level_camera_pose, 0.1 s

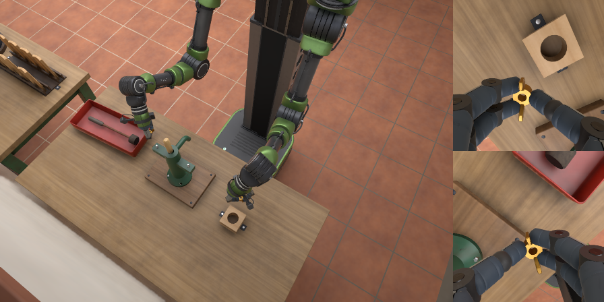R -333 1114 648, -1 100 3, -23 -3 97, 5, tips 0 -10 144, 12 9 146, -12 14 146. L 38 1115 361, 2 100 0, -93 2 -37, 6, tips 0 9 145, 12 -15 147, -12 -13 146. Base. Camera 2101, -1 89 45, 100 1 0
R417778412499600503477497597005t500500500i500500500m500500500 L510779340502600500407502463006t500500500i500500500m500500500 B500500500

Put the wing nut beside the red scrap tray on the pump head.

R416765407499600504473496596000t500514494i500490496m500486494 L498769349503600500403503477000t500485493i500514494m500512496
